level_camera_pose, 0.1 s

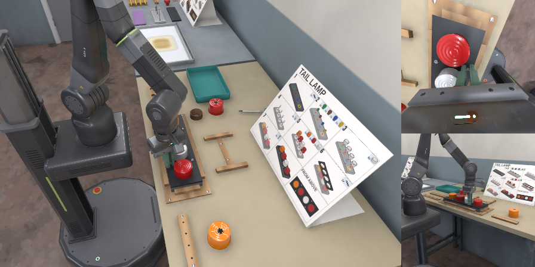R -100 713 617, 0 100 0, -83 0 -56, 8. Base. Camera 760, 0 69 73, 100 0 0
R475678404500600500417500444008 B500500500

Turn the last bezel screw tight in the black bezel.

R475678404500600500401500490000
